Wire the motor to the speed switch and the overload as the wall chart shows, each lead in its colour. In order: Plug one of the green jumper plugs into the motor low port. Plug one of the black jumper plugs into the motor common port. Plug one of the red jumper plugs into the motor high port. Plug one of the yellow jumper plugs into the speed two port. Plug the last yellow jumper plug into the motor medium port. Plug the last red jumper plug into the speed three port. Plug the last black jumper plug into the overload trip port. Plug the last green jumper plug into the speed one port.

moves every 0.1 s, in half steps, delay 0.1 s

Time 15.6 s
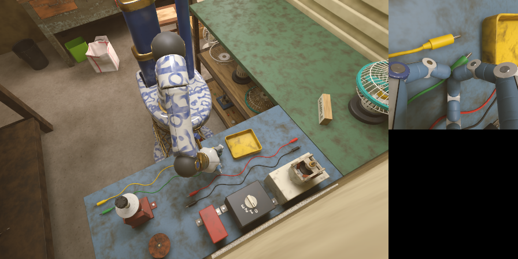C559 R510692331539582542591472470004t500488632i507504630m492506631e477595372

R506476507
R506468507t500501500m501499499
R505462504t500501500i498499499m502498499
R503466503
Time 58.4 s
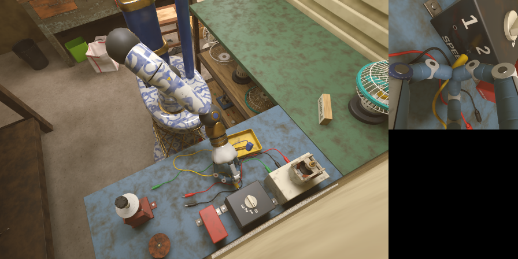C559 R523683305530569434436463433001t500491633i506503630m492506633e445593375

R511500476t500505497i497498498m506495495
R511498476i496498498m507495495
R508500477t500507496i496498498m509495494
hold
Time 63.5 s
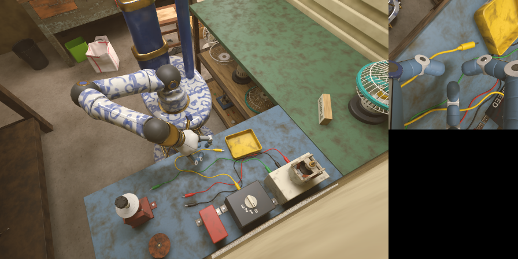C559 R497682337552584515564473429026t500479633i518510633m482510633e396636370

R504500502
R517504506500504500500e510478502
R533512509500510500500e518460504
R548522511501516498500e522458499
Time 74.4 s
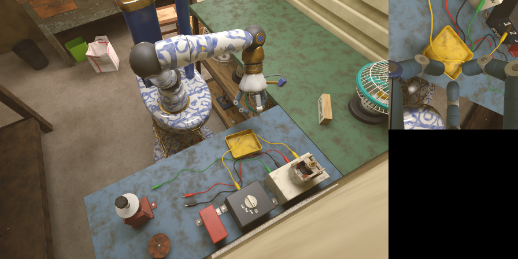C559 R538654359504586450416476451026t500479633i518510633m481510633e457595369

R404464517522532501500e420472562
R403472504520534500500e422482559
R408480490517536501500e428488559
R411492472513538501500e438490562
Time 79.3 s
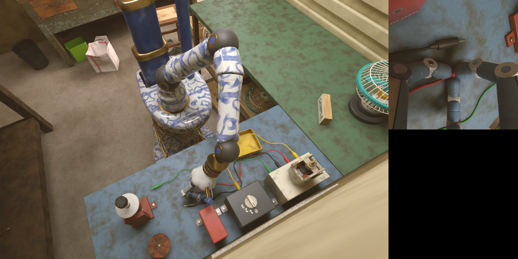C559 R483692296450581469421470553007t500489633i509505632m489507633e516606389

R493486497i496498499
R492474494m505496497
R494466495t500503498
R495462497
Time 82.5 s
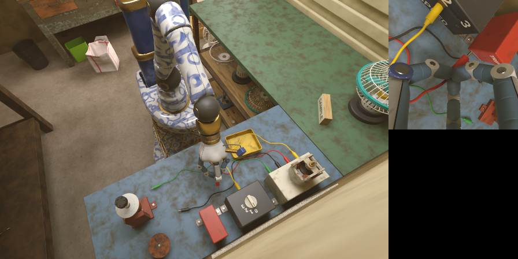C559 R508673305511585448425473440001t500491633i505503631m492506633e473582404

R516540499483474494500t500506496i495497497m508495494
R512532497485480495500
R511526496489484495500
R507520494491486496500m507495494
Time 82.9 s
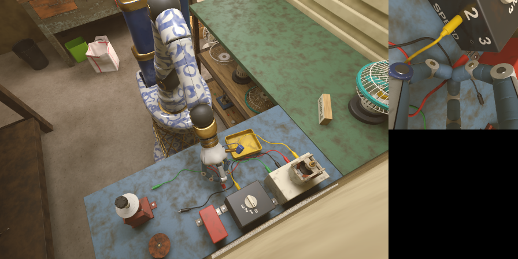C559 R512681305524577441435468431001t500491633i505503631m492506633e473583402

R503514495495488497500i496498498m507495495
R504504495496492498500i495497497m507495494
R505498498t500505497i497498498m506496496
R503496499499498497500
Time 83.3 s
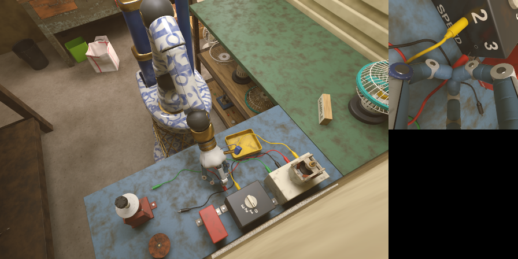C559 R513684303529575440439466428001t500491633i505503631m492506633e469583397

hold
Rm506496495
hold
R502500501
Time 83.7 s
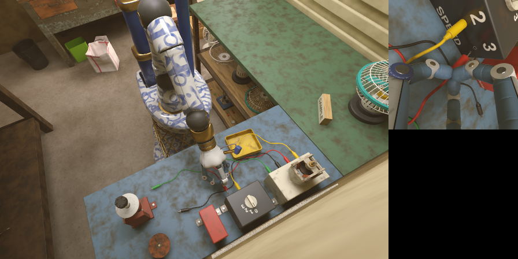C559 R513683303530574440439467428001t500491633i505503631m492506633e467583396

hold
R502498496
R503498493
R504498491
R505498489
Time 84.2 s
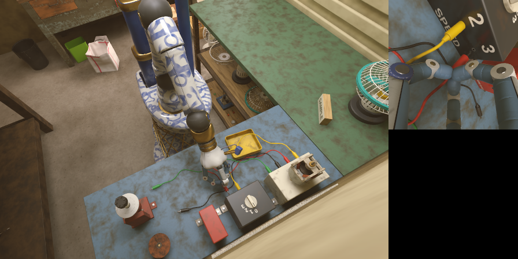C559 R514683302530574440439467428001t500491633i505503631m492506633e468583395

R506498487
R508500488
R509500485
R512500479t500506496i496497497
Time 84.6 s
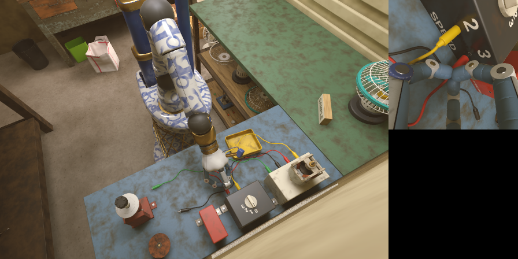C559 R515683300530574440439467428001t500491633i505503631m491505633e469584394

R513500477i495497497m508495494
R511498476t500507495m509495493
R510500478
R508502484
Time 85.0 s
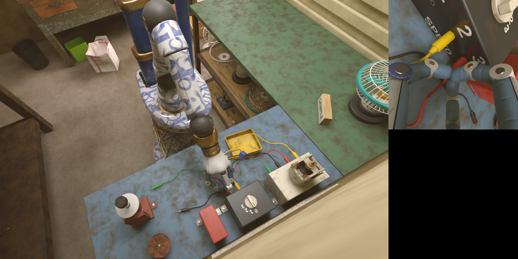C559 R516683298530574440439467428002t500490633i503502630m489505633e471585392

R503502495m511495494
R499502502
R497502505
R497502507
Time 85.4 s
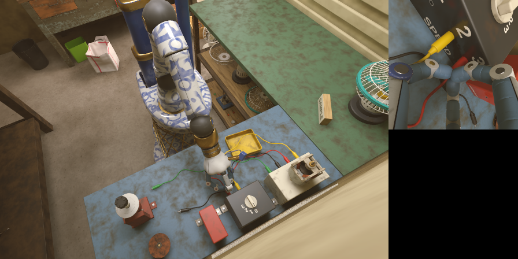C559 R516683298530574440439467428001t500490633i504503630m491506633e471584392

R497500507t500506496m508495494
Ri497497498m507495495
Ri496497497m507495494
Ri496497498m506495495
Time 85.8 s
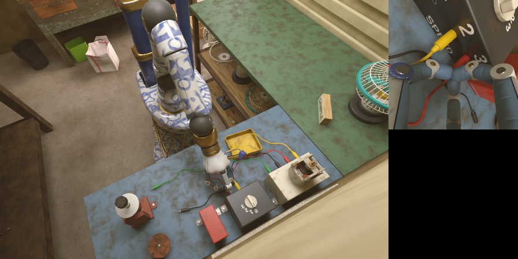C559 R516683299530574440439467428000t500491633i505503631m492506634e470584393

Ri496497497m507495494
Rt500503497i499499498m504496495
Rt500497499i504502501m499500498
Rt500493499i509505501m494502499
R500500500t500493500i509505502m493503500
hold
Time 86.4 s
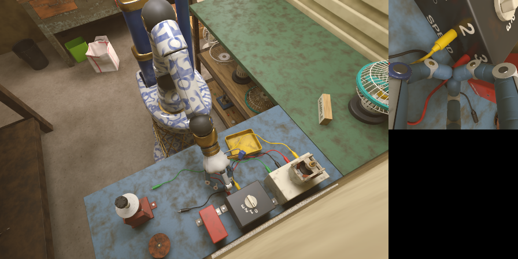C559 R516683299530574440439467428009t500487632i510506632m489507632e470584393

Rt500497501
Rm499500500
R499498502
R491488509
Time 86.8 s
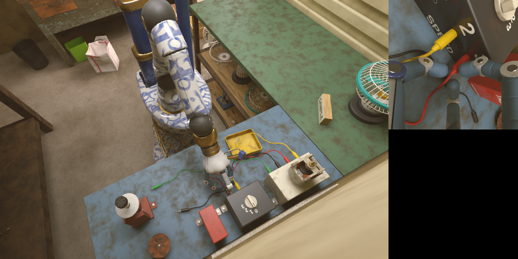C559 R516683299530574440439467428017t500483633i514508633m485508633e470584393

R483476517
R478472514504504502500
R479476508509510504500
R479478503510514507500t500501500
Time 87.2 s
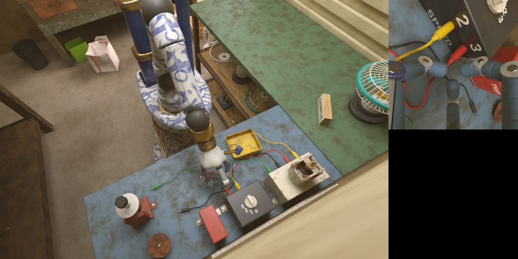C559 R512678301529575441438468428018t500483633i514508633m485508633e469583398

R473478501510518507500t500497500i503502500m497502500
R469476496515524507500t500491500i508505500m492505500
R464478492518528508500t500486500i513507500m488507500
R462480491520530509500t500485504i515509506m485509506
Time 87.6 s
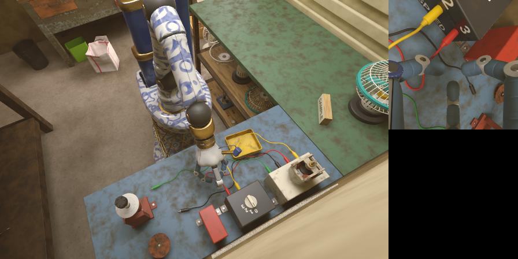C559 R505673301515583446428471436034t500475633i521512633m479512632e471582402

R462482491519532507500t500485510i516509513m484509513
R463484489517532506500t500487513i512507513m488507513
R462488487514534504500
R461490484512534503500t500496504
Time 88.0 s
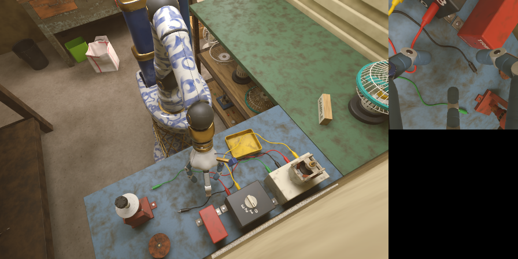C559 R498670300502589454418475449069t500459645i537522645m463521645e473583400

R458492485508536502500
R461494484504536502500
R461498484500536504500
R462500482496534505500
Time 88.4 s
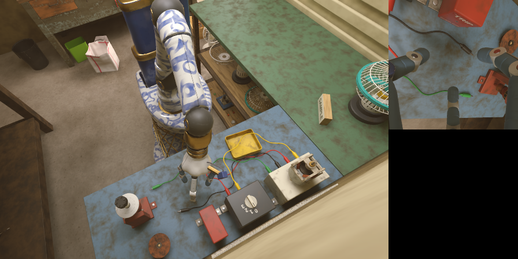C559 R488669296487591460407475474072t500456647i538522647m462522647e477585396

R460504481493534506500
R462508482490534507500
R464514483488532508500
R466516482488530508500
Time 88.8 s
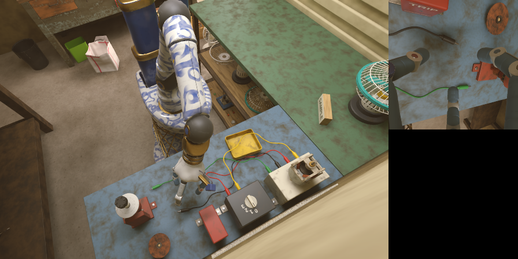C559 R479671293473587459404471499072t500456647i538522647m462522647e482586393

R471520482490524507500
R476524485496514505500
R484522488
R492512494
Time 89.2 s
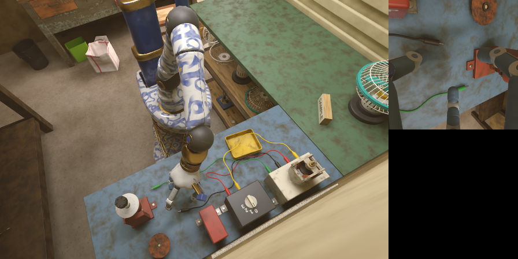C559 R474675289466585459406468512072t500456647i538522647m462522647e487589389

hold
hold
hold
R500506487
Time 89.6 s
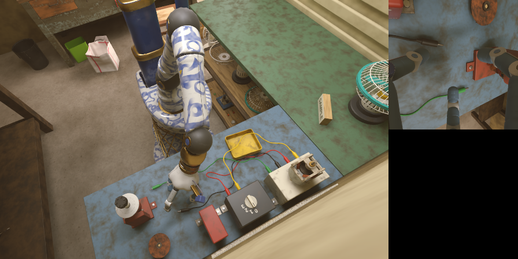C559 R474675289466585459406468511072t500456647i538522647m462522647e487589389

R501514474
R501530470
R502538472
R501538478
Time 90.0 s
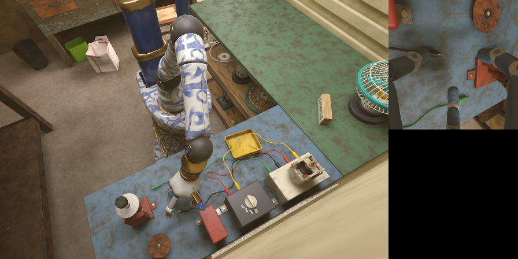C559 R474680284466585460406468511072t500456647i538522647m462522647e489592384

R501532483
R500524491
R501514498
R499506511
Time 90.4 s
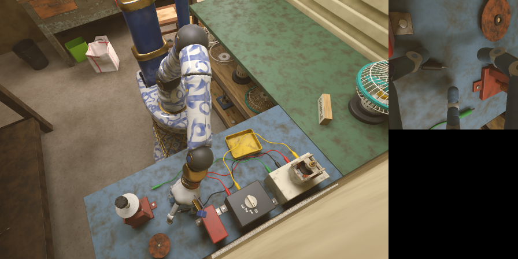C559 R474686281466585459406468511071t500456647i538522647m462522647e493595379

R496502522
R495500529
R495498529
R498500528
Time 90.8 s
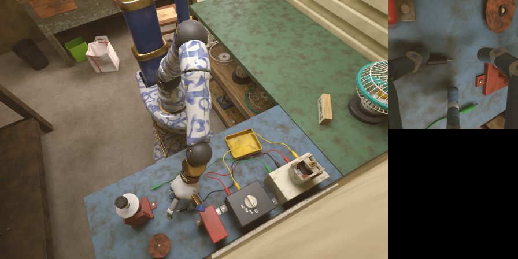C559 R473687286466585459406468511072t500456647i538522647m462522647e492593383

R495500529
R495500529
R495500529
R496500527
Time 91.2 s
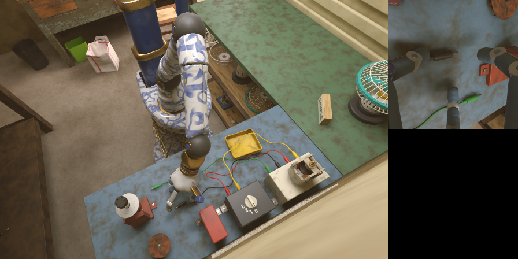C559 R473687292466585459406468511071t500456647i538522647m462522647e491591386

R496500527
R495498529
R496498527500502500500t500502497i498499497m502499497
R500490520500510500500t500507492i493496490m507496490
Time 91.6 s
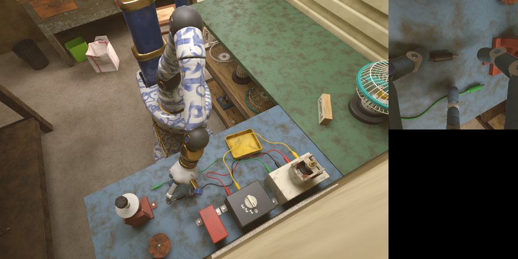C559 R472686298466585459406468512070t500457646i537522646m463521646e489589392

R504484511500518500500t500510488i490494486m510495486
R513480506498528499500t500511489i491495489m509495489
R516482503496536498500t500509494i491495495m509495495
R523486502496538498500i491495499m509495499
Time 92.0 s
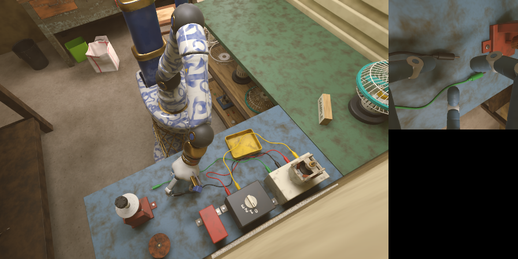C559 R474683300459584465410469529044t500470633i526515633m474515633e492590393

R524490500498538499500t500503499i495497499m505497499
R526494501498538499500t500503499i495497499m505497499
R525498498497540501500t500505500
R525498498496540500500t500503500i500499500m500499500
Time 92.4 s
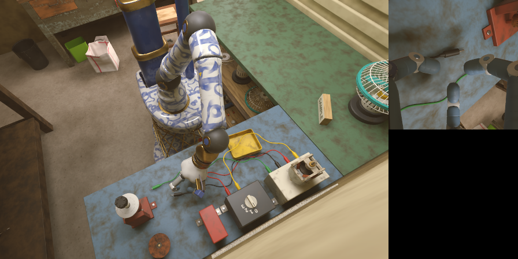C559 R478681301452584474419470551032t500474633i519511632m481511632e498593391

R524500500496538500500t500504499i498498499m502499499
R523502502496538498500t500501500i500500501m500500501
R521506499498536499500t500500499i498499500m501499500
R514506498497530501500t500502499i496498498m504498498
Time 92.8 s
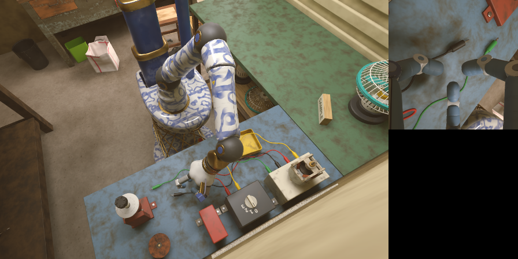C559 R483682301446583488440472575027t500477632i518510633m482510632e508601385

R507506499499520502500t500502500i500501500m500500501
R502502501500510500500i501501501m499501501
Rt500500501i502501501
hold
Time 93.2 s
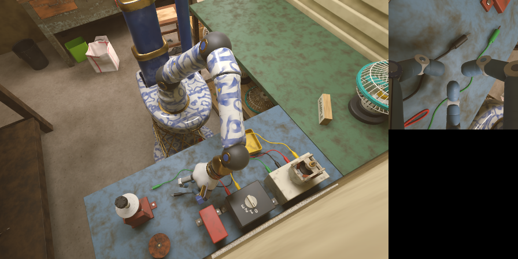C559 R484682301445583493447472580025t500479632i517510632m482510633e510604382

hold
R485506495
R470514488500498500500
R459526483500496500500
R456534482500494500500
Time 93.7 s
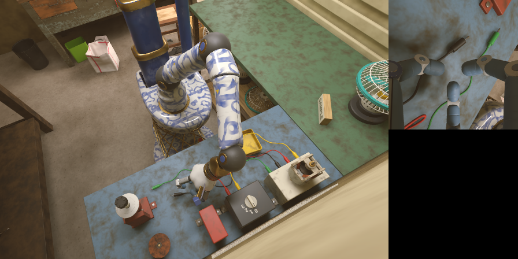C559 R480684299445583492447472580026t500479633i518510632m482511633e509605380

R465538486
R476534489
R489526495
R494516499
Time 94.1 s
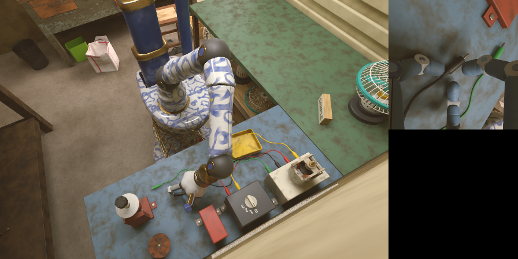C559 R474691297445583491445472578026t500479633i518510632m482511633e509607377

hold
hold
Rm499499501
R497506501501498503500t500503501i498499500m501498501
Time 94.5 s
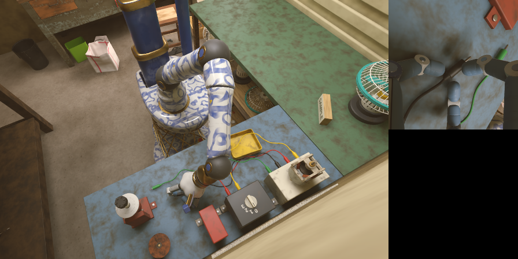C559 R474692297446584491445473579025t500479632i518510632m483511632e509607377

Rt500505500i496498500m503497500
Rt500505500
Rt500504500i496498500m504497500
Rt500503501i496498500m503497501
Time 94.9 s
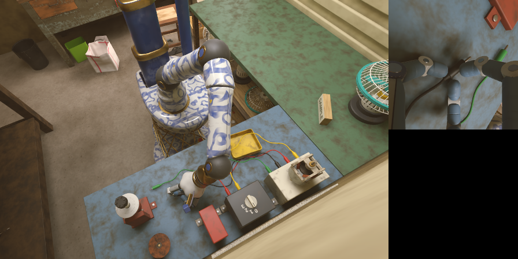C559 R474692297446583490444473578018t500484632i515509633m486510632e509607377

Rt500503501i496497500m503497501
Rt500504500i496497500m503497500
R500504500t500499500i500499500m504496500
Rt500500499m500499500
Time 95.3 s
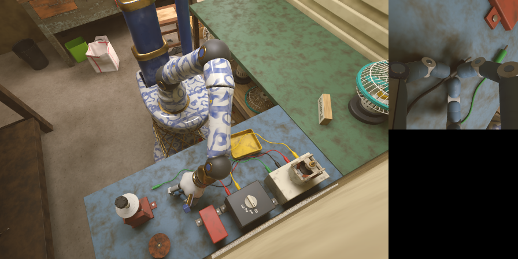C559 R474692297445583490444472578011t500487633i512507633m489507633e509607377

Rt500502498i497498498m502498497
Rt500504498i494497497m503497496
R496498498
R494492499i497498499
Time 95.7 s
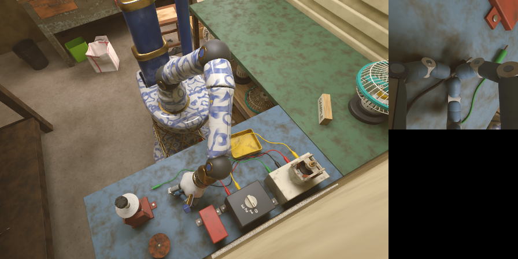C559 R474692297445583490444472578009t500487632i510506631m490507632e509607377

R490480498i499500500m504497497
R492470498t500503498i499500500m504497498
R492464498t500502499i500500501m502498499
R496464500i499499500
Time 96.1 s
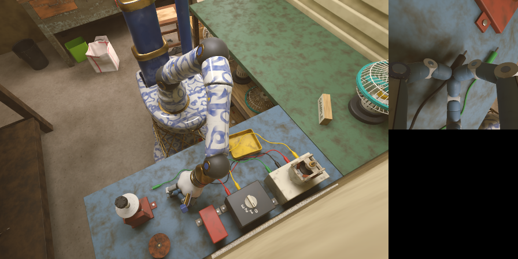C559 R472688296445583490444472578004t500489631i508505630m492505631e507605377

R497476501t500502499m502498498
R498490499t500503499i498499499m503497498
R498498499i498499499
hold
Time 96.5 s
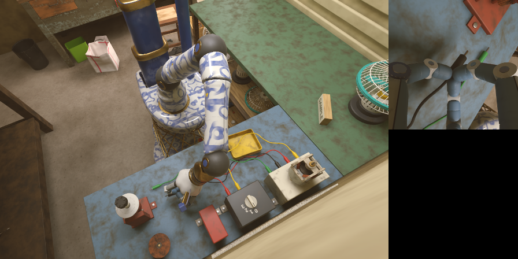C559 R471684296445583490444472578002t500490632i507504630m492506631e506604379

Ri499500500
R502498501500498500500t500502500i500500501m502498499
R502494501501492498500
R503488499501484494500t500502499
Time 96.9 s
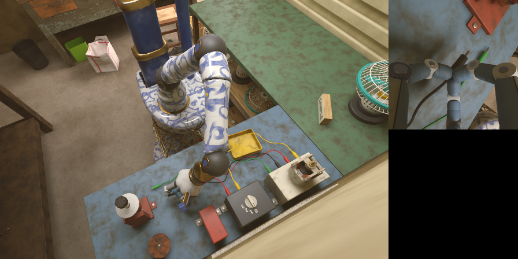C559 R472684296445583490443472577002t500490632i507504630m492506632e506603379

R504478500503474488500m503497498
R509470500504466486500
R510468502505464485500t500502499i499499500
R511468501507464485500t500503498i498499499m504497497
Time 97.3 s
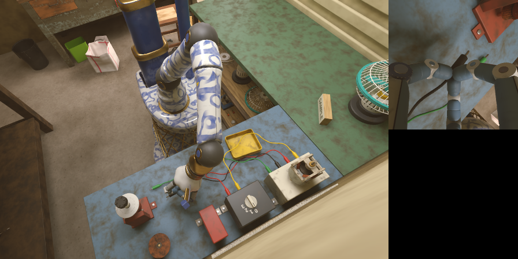C559 R474678296457588481425476561002t500490632i507504631m492506632e497595384

R509470500508464488500t500504498i497498498m505496497
R511474501507464490500i497498498m506496496
R513476500507462490500t500505497i496498497m507495495
R513480500506462492500t500506496i495498497
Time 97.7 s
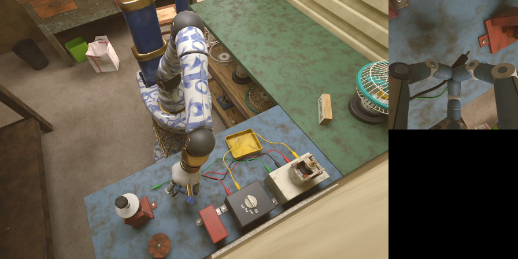C559 R476673296468592476411480541001t500490632i506503630m492506633e490591387

R513484500504462495500
R515488500503462497500m507494494
R515490500501460498500t500505497i495497497
R515494500498460499500
